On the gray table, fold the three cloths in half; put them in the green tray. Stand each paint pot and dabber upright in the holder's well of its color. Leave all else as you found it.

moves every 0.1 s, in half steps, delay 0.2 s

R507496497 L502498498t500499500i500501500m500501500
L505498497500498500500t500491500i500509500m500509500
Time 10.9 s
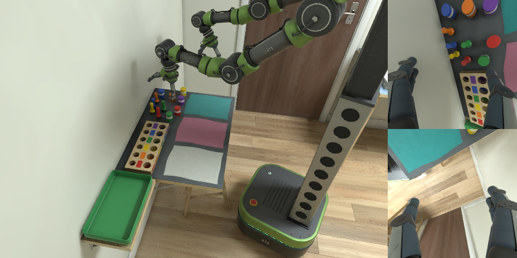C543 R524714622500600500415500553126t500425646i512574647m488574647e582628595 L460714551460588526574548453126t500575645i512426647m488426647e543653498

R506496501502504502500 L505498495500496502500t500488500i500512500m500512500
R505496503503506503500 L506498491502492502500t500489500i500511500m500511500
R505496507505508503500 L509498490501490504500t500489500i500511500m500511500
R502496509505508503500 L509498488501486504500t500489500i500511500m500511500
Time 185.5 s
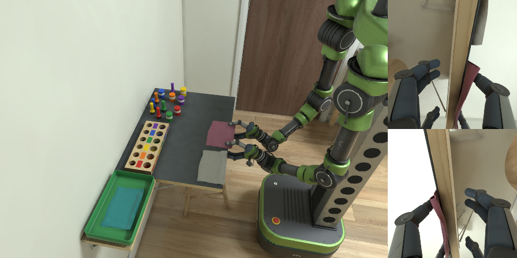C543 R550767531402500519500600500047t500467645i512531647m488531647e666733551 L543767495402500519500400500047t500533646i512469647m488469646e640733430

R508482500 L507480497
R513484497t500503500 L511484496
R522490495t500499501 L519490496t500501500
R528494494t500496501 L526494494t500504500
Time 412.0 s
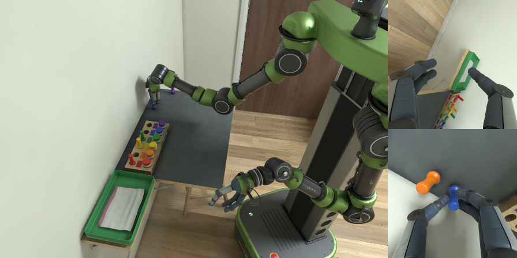C543 R444747567488599502548508413009t500487646i512513647m488514647e538711520 L523721387433571477433429477060t500539645i512462646m488462647e649732391

Rt500504498i500498499m500497498
Rt500508496i500496498m500494497
hold
Rt500507497i500497498m500495498
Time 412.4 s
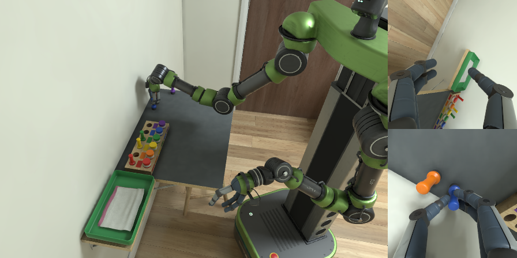C543 R444747567488599502548508413007t500488646i512511647m488513647e538711520 L523721387433571477433429477060t500539645i512462646m488462647e649732391

Rt500506498
hold
Ri500496499
hold
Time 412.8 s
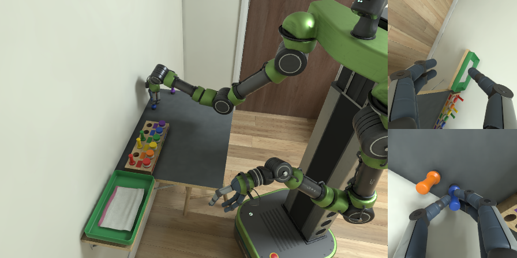C543 R444747567488599502548508413006t500489645i512512646m488513647e538711520 L523721387433571477433429477060t500539645i512462646m488462647e649732391

Rm500494498
Ri500495498
Rt500506497
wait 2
R502486498m500493498
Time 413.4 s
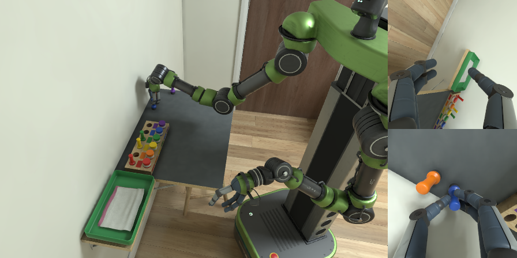C543 R444747567488599503548508413006t500489646i512512646m488513647e538711520 L523721387433571477433429477060t500539645i512462646m488462647e649732391

R502474498t500507498
R501458496500496500500
R503446488500494500500
R506444466500488500500t500507497i500495498
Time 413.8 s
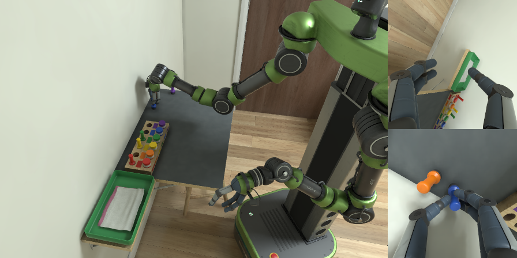C543 R444745567488599502548508412006t500490645i512511646m488513647e538711521 L523721387433571477433429477060t500539645i512462646m488462647e649732391

R507446442498482500500
R506458419498478498500
R505466405498478498500
R499480397498476498500
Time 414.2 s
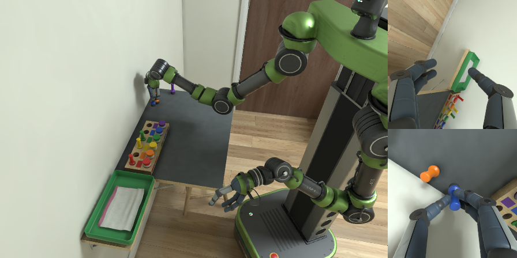C543 R444736561488599501554508416005t500490645i512511646m488513647e538711518 L523721387433571477433429477060t500539645i512462646m488462647e649732391

R495490394498472498500
R492496393498470498500
R490496393497470497500
R489496395497472497500
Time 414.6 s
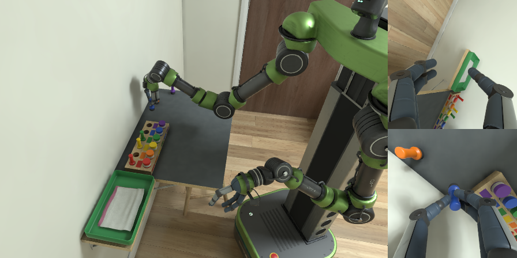C543 R444733545489599499566506425005t500490645i512511646m488513647e539713512 L523721387433571477433429477060t500539645i512462646m488462647e649732391

R488498399497472497500
R488500407498476500500
R491502414498478500500
R493502423498480500500
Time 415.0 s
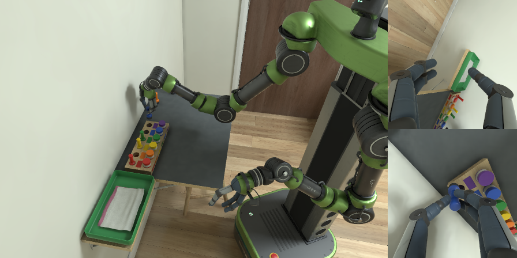C543 R442733530491600497576504435005t500490645i512511646m488513647e538713508 L523721387433571477433429477060t500539645i512462646m488462647e649732391

R495506433498482500500
R495512452498486500500
R496520470498490500500
R499524487
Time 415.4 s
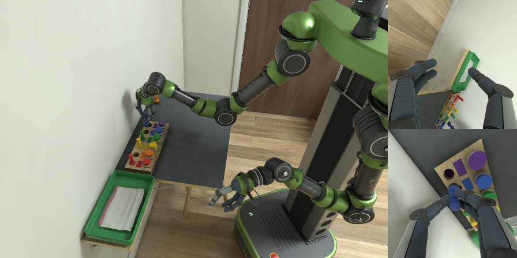C543 R440734516492600495584504445005t500490645i512511646m488513647e538714503 L523721387433571477433429477060t500539645i512462646m488462647e649732391

R501524496500496500500
R502516498
hold
hold
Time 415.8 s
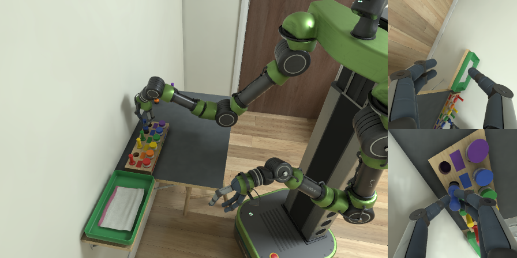C543 R439738513493600494585503448005t500490645i512511646m488513647e539714502 L523721387433571477433429477060t500539645i512462646m488462647e649732391

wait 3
R502498498
R502500498i500494498m500492497
R502502498
hold
R500504498
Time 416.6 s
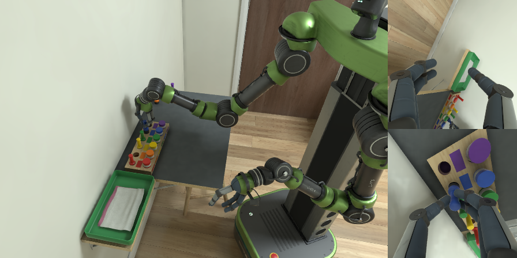C543 R440739513493600494586503449005t500490645i512511646m488513647e539715502 L523721387433571477433429477060t500539645i512462646m488462647e649732391

R500504500
R502506500
R502506500
R502508500
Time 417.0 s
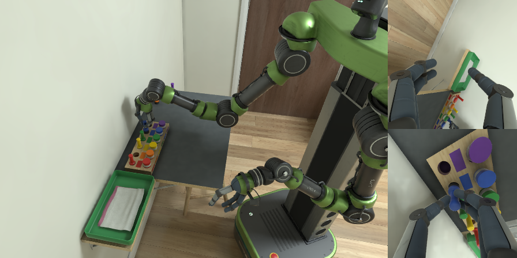C543 R439740513493600494586503449005t500490645i512511646m488513647e540715502 L523721387433571477433429477060t500539645i512462646m488462647e649732391

R502510498
R502512498
R502512498
R502510500
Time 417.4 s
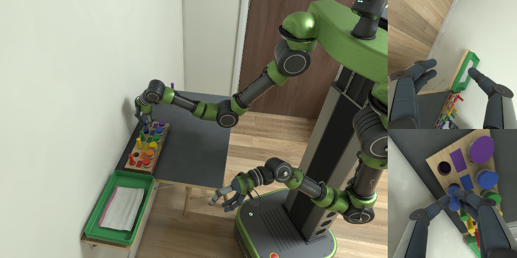C543 R439741513493600494586503449005t500490645i512511646m488513647e540715502 L523721387433571477433429477060t500539645i512462646m488462647e649732391

R502508500
R502508500
R502506500
hold
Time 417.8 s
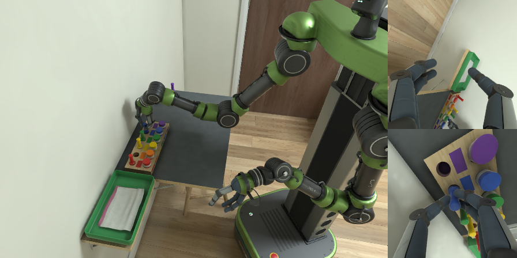C543 R439744513493600494586503449005t500490645i512511646m488513647e541716502 L523721387433571477433429477060t500539645i512462646m488462647e649732391

hold
hold
Rt500505498i500496498m500494498
Rt500502499i500498499m500498499
Rt500499500i500501500m500501500
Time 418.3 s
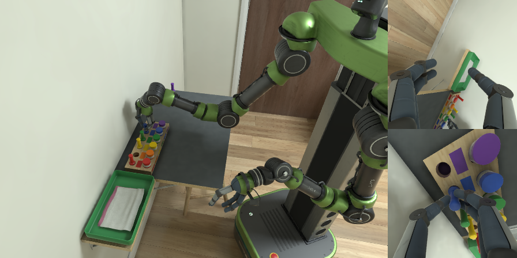C543 R439745513493600494586503449005t500490645i512511646m488513647e541716502 L523721387433571477433429477060t500539645i512462646m488462647e649732391

Rt500498500i500502500m500502500
Rt500497500i500504500m500503500
Rt500496500i500505500m500504500
Rt500489500i500510500m500510500
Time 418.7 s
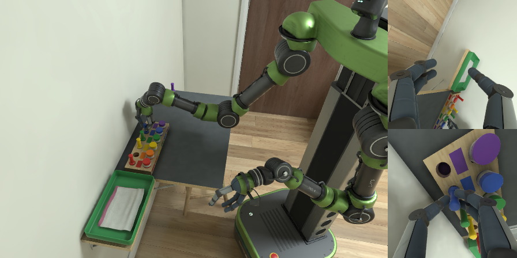C543 R439745513493600494586503449008t500488646i512513646m488514647e541716502 L523721387433571477433429477060t500539645i512462646m488462647e649732391

Rt500491500i500507500m500506500
hold
hold
hold
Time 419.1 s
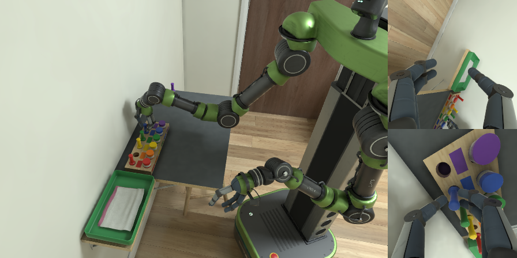C543 R439745513493600494586503449024t500480646i512520646m488522647e541716502 L523721387433571477433429477060t500539645i512462646m488462647e649732391

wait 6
R502494498
R502490498
R502484498
R502478500
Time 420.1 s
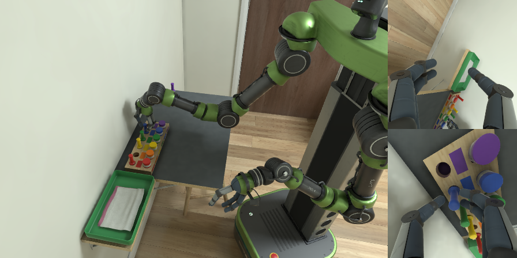C543 R439744513493600494586503449027t500477646i512522646m488522647e541716502 L523721387433571477433429477060t500539645i512462646m488462647e649732391

R502472500
R502468500
R502466498
R502466498
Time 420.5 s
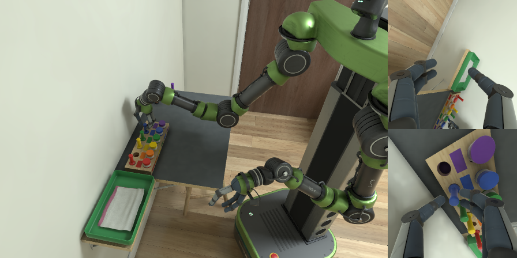C543 R439740513493600494586503449028t500477646i512522646m488522647e540715502 L523721387433571477433429477060t500539645i512462646m488462647e649732391

R502474498
hold
hold
hold
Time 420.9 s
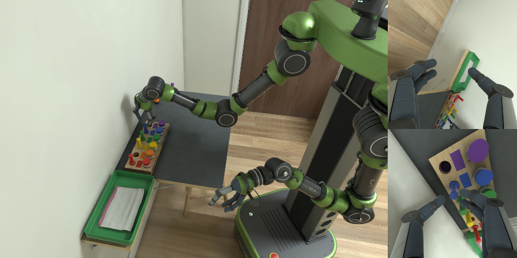C543 R439737513493600494586503449028t500477646i512522646m488522647e539714502 L523721387433571477433429477060t500539645i512462646m488462647e649732391

hold
R504494509502504500500
R506488520506508501500
R510484539510514502500
R512484554512518503500
R514488575510526502500
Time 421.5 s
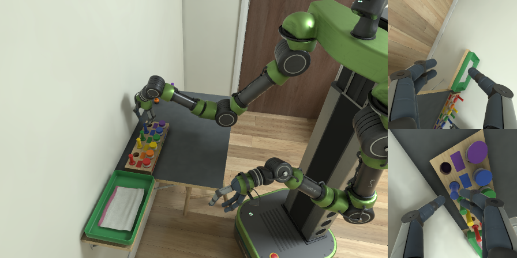C543 R440735515492600496584504446028t500477646i512522646m488522647e538714503 L523721387433571477433429477060t500539645i512462646m488462647e649732391

R516492590504530501500
R515496604500532500500
R516498610498532500500
R513498612498530502500
